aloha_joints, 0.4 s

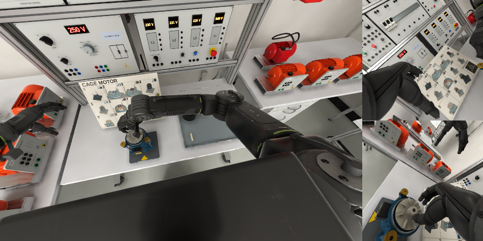R joints 60 9 -82 102 48 -63 22, 390 159 228, -1 0 -100, 35 94 0, 30, tips 13 18 105, 20 61 105, 5 60 105, -9 34 55, -18 32 50. L joints -27 51 39 123 84 -54 -22, 429 382 337, 38 -18 -91, -82 38 -42, 81, tips 13 10 103, 18 -89 104, 3 -90 105, -11 -90 102, -24 -88 86. Torso joints 798. Base. Camera 118 -11 721, 49 -10 -86, -20 -98 0
[-0.465, 0.895, 0.684, 2.146, 1.465, -0.940, -0.384, 1.00, 0.013, 0.010, 0.103, 0.018, -0.089, 0.104, 0.003, -0.090, 0.105, -0.011, -0.090, 0.102, -0.024, -0.088, 0.086, 1.048, 0.151, -1.438, 1.783, 0.844, -1.106, 0.388, 0.38, 0.013, 0.018, 0.105, 0.020, 0.061, 0.105, 0.005, 0.060, 0.105, -0.009, 0.034, 0.055, -0.018, 0.032, 0.050, 0.798, 0.000, 0.000, 0.000]

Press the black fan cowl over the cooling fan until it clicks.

[-0.464, 0.895, 0.683, 2.145, 1.465, -0.940, -0.384, 1.00, 0.013, 0.010, 0.103, 0.018, -0.089, 0.104, 0.003, -0.089, 0.105, -0.011, -0.090, 0.102, -0.024, -0.088, 0.086, 1.048, 0.151, -1.439, 1.782, 0.844, -1.106, 0.387, 1.00, 0.011, -0.030, 0.091, 0.018, 0.107, 0.092, 0.003, 0.108, 0.092, -0.012, 0.102, 0.092, -0.025, 0.083, 0.086, 0.798, 0.000, 0.000, 0.000]
